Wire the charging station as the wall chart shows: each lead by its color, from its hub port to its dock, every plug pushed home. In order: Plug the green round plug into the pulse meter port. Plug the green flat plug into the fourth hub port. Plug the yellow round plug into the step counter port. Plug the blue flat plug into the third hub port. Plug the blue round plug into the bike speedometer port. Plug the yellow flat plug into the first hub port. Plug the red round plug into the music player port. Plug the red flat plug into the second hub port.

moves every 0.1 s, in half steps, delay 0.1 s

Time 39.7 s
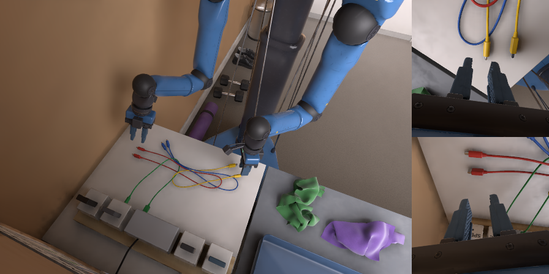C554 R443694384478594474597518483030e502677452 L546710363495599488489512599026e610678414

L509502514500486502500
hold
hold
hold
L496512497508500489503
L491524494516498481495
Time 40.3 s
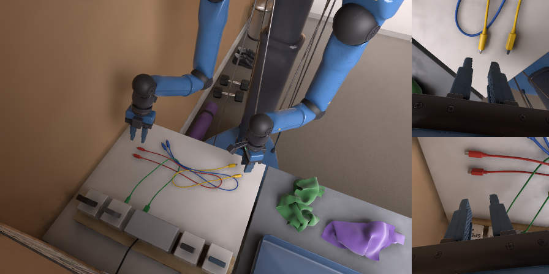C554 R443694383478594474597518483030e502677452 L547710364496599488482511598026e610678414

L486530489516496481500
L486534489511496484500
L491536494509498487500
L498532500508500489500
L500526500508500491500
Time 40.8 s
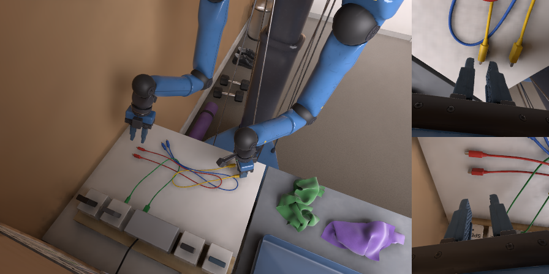C554 R443694383478594474597518483030e502677452 L544719362512599500481502598021e601678407

L496520499505500493500
L488512500
L482504497500500498500
L482500497
L484500497
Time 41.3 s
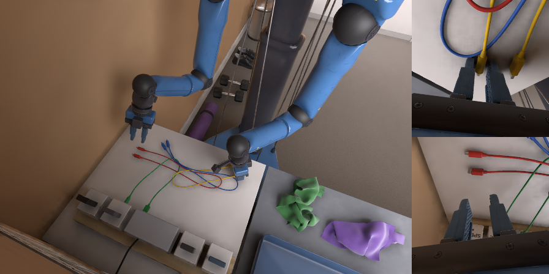C554 R443694383478594474597518483030e502677452 L542723362517598503481500598021e596677404

L490500498
hold
hold
L500500500500500500479
hold
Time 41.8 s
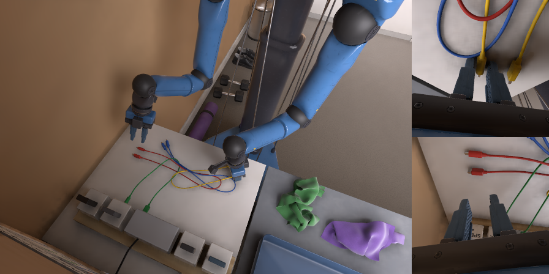C554 R443694383478594474597518483030e502677452 L540723362517598503481500598021e595677404

hold
hold
hold
hold
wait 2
L496474499491500515500
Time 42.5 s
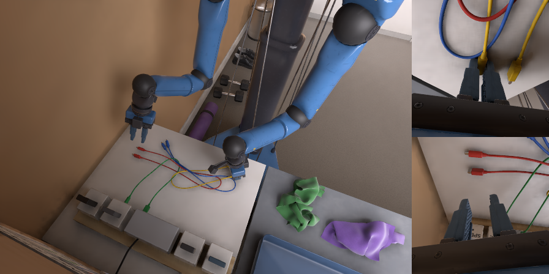C554 R443694383478594474597518483030e502677452 L540723361517598503481500598011e595677404

L493448495480500529500
L492428490478506530500
L487420485481514525500
L477434471485532515500
L470458455487552504500
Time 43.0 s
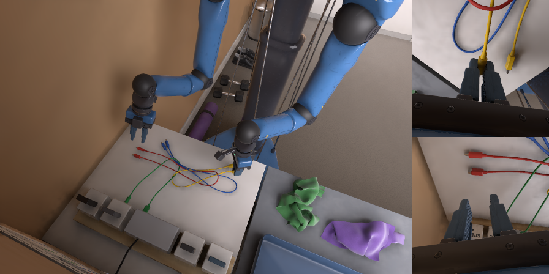C554 R443693384478594474597518483030e502677452 L537707359494599488488512599011e601678407

L465480448491562494500
L465494450494564489500
L467500451496564487500
L469500451497564485500
L469500451499564485500
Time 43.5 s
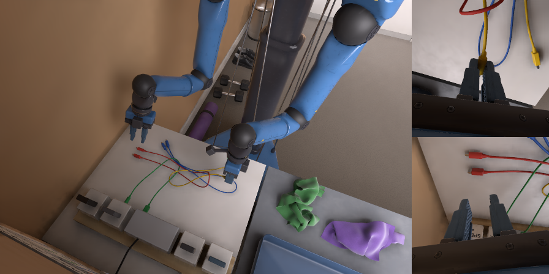C554 R443694383478594474597518483030e502677452 L528704345494599486546515588011e589675397

L469500451501564486500
L469500451503564484500
L468500453505566485500
L466500453502566488500
L467500451499566494500
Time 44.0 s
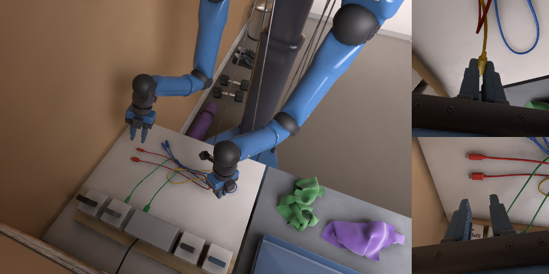C554 R443694383478594474597518483030e502677452 L519704332501600490590504544011e576669386

L467500449496564497500
L465500448494564499500
L465500450492564498500
L464502452492562500500
L470510455494550501500
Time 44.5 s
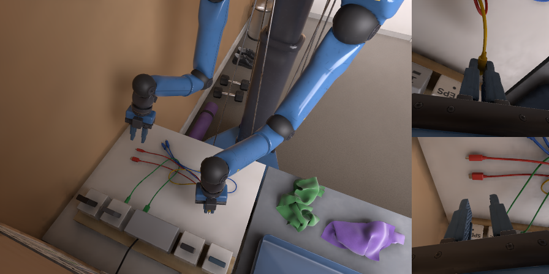C554 R443694383478594474597518483030e502677452 L509705318497599486599501485011e569663377

L477518459494538499500
L484526468496522499500
L488530477
L494520489
hold
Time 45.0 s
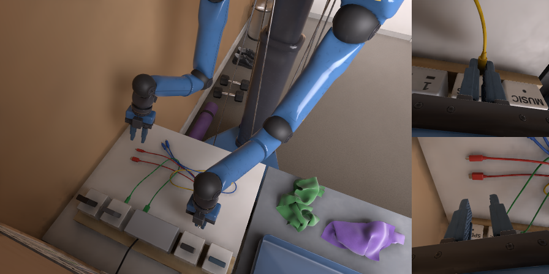C554 R443694383478594474597518483030e502677452 L504711309494599485592500462011e565659373

hold
hold
hold
L508510512
L515520525
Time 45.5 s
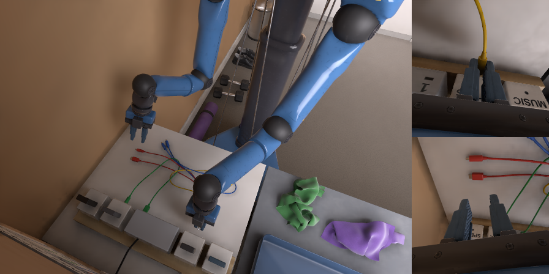C554 R443694383478594474597518483030e502677452 L504711309494599484592500462011e566660374

L520528532
L518528532
L514528523
L509528514
L505528507
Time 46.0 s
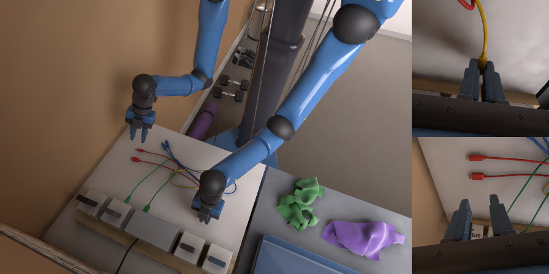C554 R443693384478594474597518483030e502677452 L508719316494599484592500462011e571665379

L502526502
L500514500
L500504500500500500515
L500500500500500500507
hold
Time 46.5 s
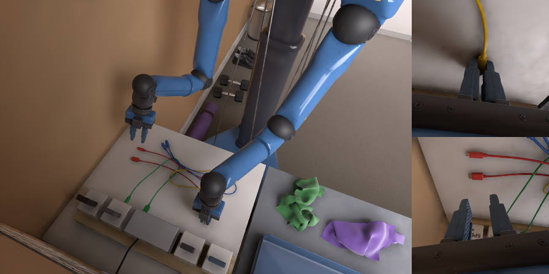C554 R443694383478594474597518483030e502677452 L509723317494599485592500462011e572665380

hold
hold
hold
hold
hold
L503498505
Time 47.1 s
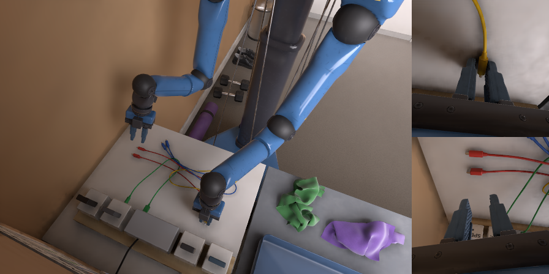C554 R443694383478594474597518483030e502677452 L509723317494599485592500462018e572665380

L506498509
L506500509
L505500507
L503500505
L502500502
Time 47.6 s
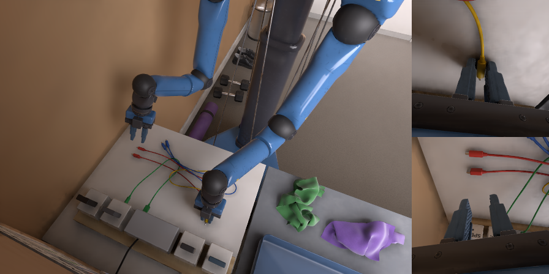C554 R443694383478594474597518483030e502677452 L510723319494599485592500462018e573667381

hold
L500500500500500500482
hold
hold
hold
hold
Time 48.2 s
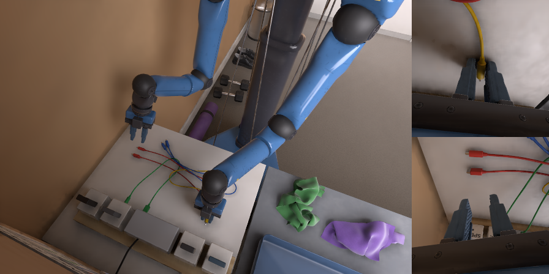C554 R443694383478594474597518483030e502677452 L510723319494599485592500462012e573667381

hold
hold
hold
L500478500
L500454500
L500436500
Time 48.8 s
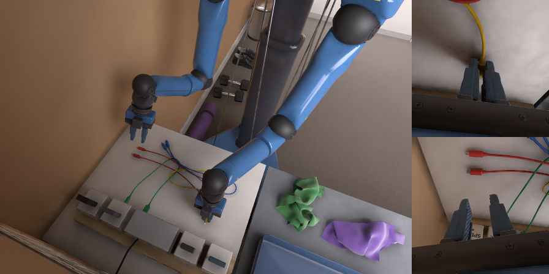C554 R443694383478594474597518483030e502677452 L510719319494599484592500462011e573667381

L498430498
L489436484
L479454469
L476486465
L478516465
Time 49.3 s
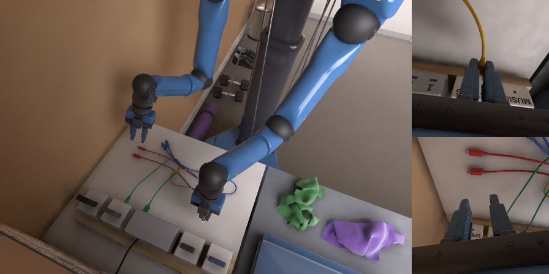C554 R443694383478594474597518483030e502677452 L506705314494599485592500462011e568662376

L485530473
L490528480
L496516491
hold
hold
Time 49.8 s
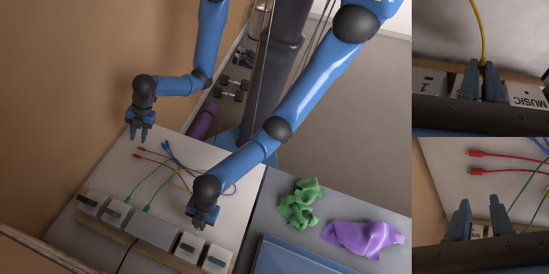C554 R443694383478594474597518483030e502677452 L504711309494599485592500462011e565659373

hold
L497500493
L494500487
L493500484
L495500485
